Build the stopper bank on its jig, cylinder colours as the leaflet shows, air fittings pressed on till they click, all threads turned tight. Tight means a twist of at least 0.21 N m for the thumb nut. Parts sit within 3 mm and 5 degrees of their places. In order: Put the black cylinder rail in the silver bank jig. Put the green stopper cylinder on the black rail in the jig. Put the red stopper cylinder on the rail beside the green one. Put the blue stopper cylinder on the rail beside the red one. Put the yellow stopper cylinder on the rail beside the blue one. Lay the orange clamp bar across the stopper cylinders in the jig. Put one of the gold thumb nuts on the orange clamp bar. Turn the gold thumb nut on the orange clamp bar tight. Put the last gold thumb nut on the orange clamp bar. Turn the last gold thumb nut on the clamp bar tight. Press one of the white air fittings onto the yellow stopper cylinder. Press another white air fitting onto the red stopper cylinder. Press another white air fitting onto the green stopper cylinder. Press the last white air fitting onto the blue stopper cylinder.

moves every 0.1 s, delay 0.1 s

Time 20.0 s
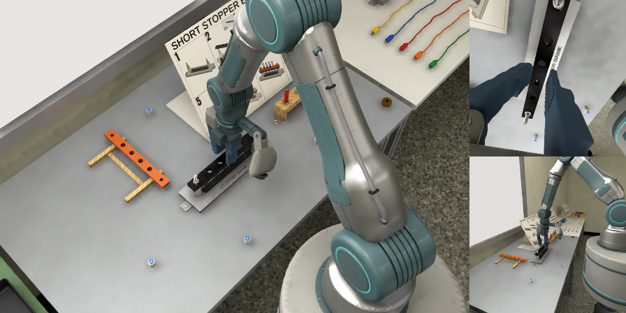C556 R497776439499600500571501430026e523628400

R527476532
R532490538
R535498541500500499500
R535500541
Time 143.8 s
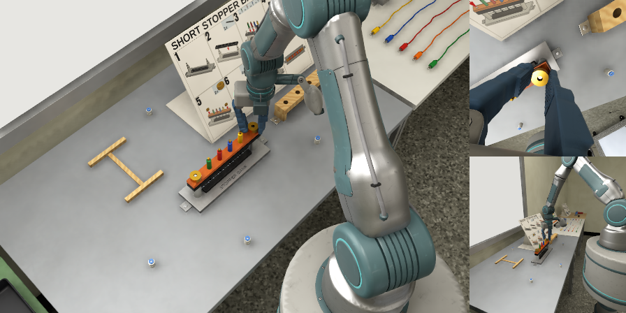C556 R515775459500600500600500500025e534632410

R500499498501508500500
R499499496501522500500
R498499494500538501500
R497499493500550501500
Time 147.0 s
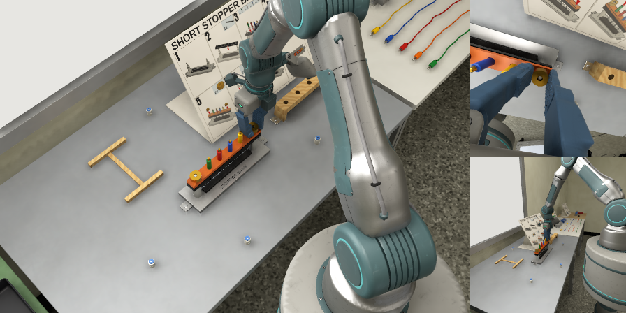C556 R514775461499600500571500571025e533633411

R499499499500500500510
R499499499500500500507
hold
hold
R499498499500492500500
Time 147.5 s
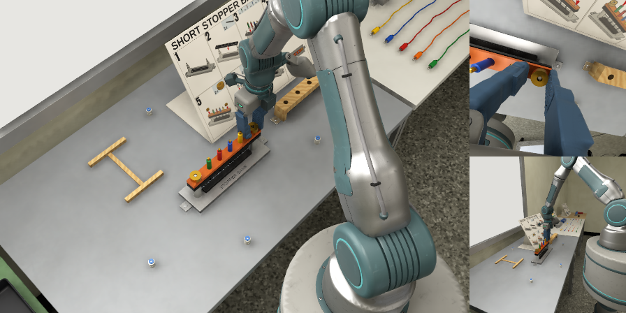C556 R514775461500600500571500570032e533633411

R499497501500478500500
R497497503500463500500
R495498502500450500500
R493499500500443500500
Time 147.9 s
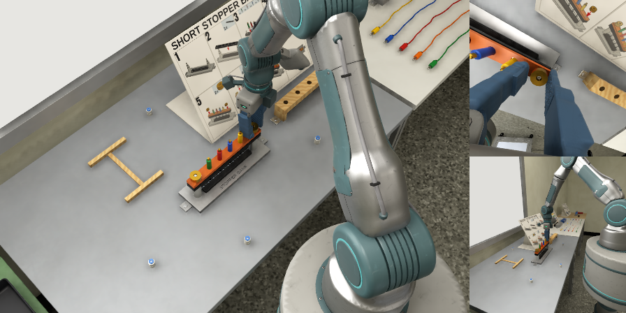C556 R513775462500600500547500588032e533633411

R492499499500441500500
R492498497500441500500
R493498495500441501500
R494499494500441501500
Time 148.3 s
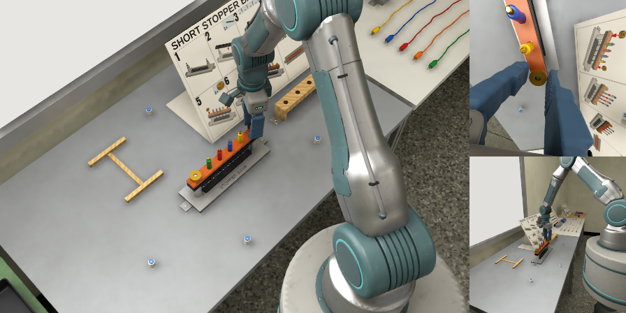C556 R510775462500600500463500593032e531634411

R495499493501441501500
R496499492501441500500
R497498491500441500500
R499498491499441500500
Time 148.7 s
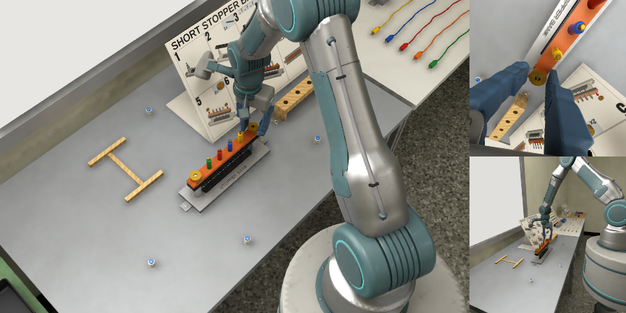C556 R508775460500600501405500531032e530633410

R502499491500441500500
R504499491500441500500
R505499492500442500500
R506499494499442500500
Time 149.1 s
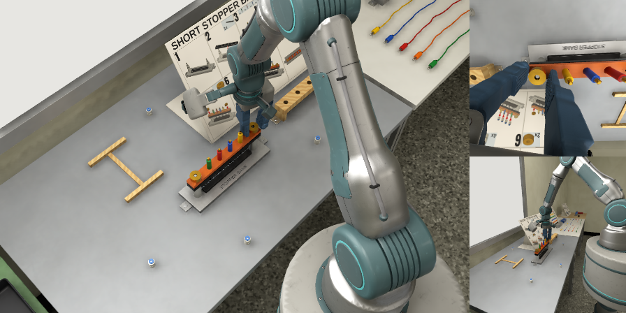C556 R508775457500600501416500446032e530631408

R507499496500441500500
R508498497500441500500
R508498498500441499500
R508499500500441499500
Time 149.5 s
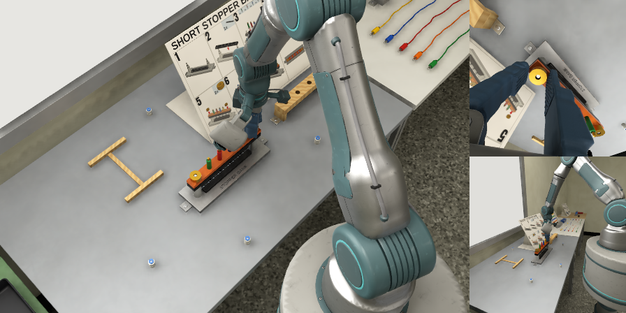C556 R511775455499600500487500401032e532630408

R508499501500441499500
R507499503500441500500
R506498505500441500500
R504499505501445500500
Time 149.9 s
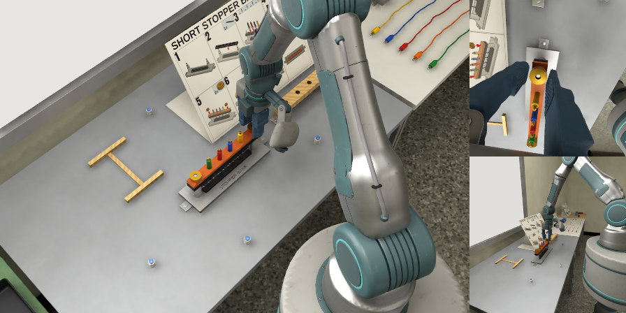C556 R514775456499600500568501427032e534630408

R502500504501454499500
R501500503501465499500
R499500502500476500500
R499499501500487500483
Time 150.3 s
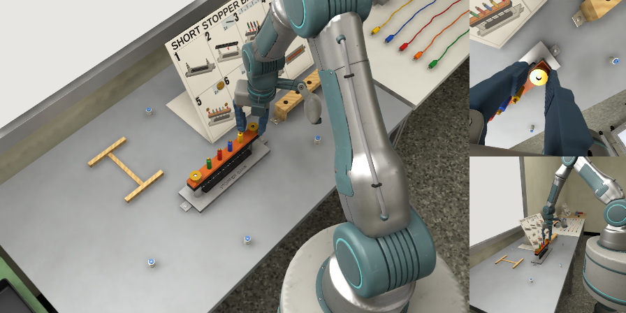C556 R515775458499600500599501488032e534631410

hold
R500499499501499500500
hold
hold
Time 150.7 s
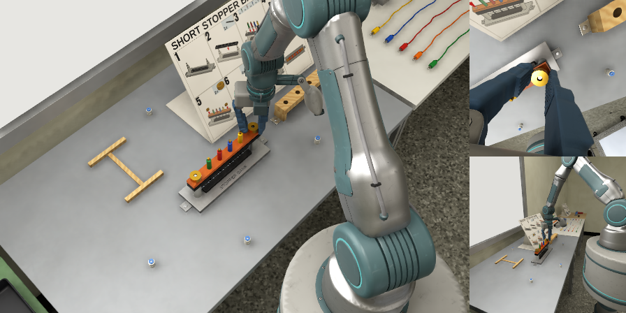C556 R515775459499600500600501500025e534632410

hold
R500499497500508500500
R499499496500522500500
R498499494500538501500
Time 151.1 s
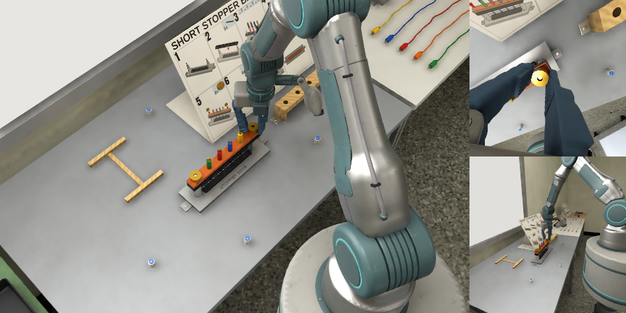C556 R515775459500600500600500496025e534632410

R497499493500550501500
R496499493500556501500
R495499493500558501500
R494499495500559501500
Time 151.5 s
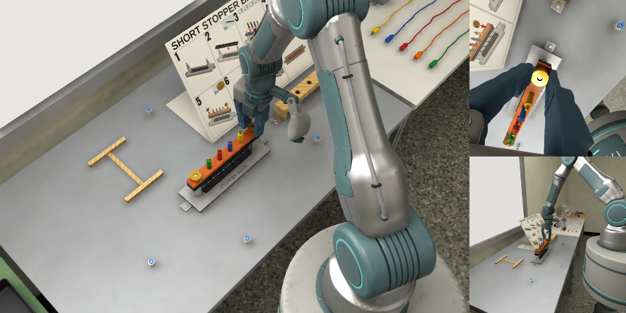C556 R514775457500600500575500433025e533631409

R493499496500559501500
R493499497500559501500
R493499498500559502500
R493499500501559501500
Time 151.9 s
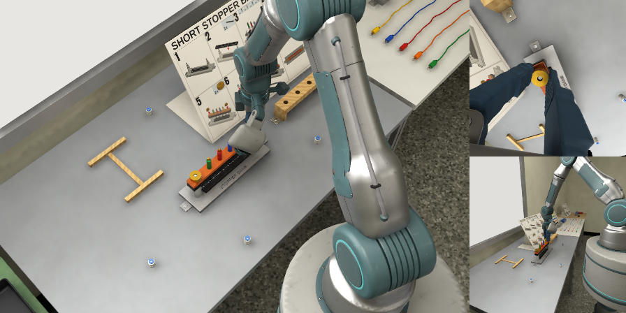C556 R511775456501600500496500400025e531631408

R493499501501559501500
R494499502501559501500
R495499503501559501500
R496499504501559501500
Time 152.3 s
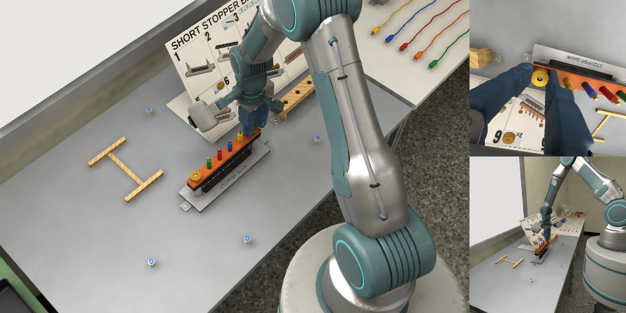C556 R509775457500600500420500439025e530632409

R498499505501559501500
R499499505501559500500
R501499505501559500500
R502499504501559500500
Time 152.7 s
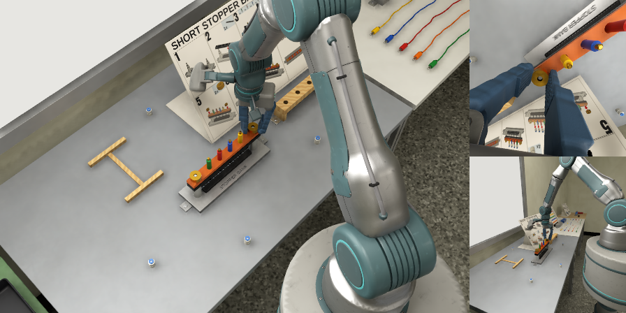C556 R508775460500600499403500522025e530633410

R503499504501559500500
R504499503500559500500
R505499501500559500500
R506499500500559499500
